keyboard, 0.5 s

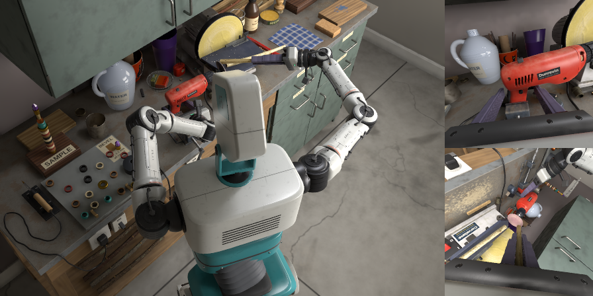R 153 1215 1412, -94 25 21, -33 -83 -46, 13. L -154 1366 1309, -51 35 79, 84 0 54, 80. Base. Camera 1436, 2 78 63, 100 -2 0

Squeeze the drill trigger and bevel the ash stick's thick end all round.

R> d2 r1 i53 q14 l12 x13
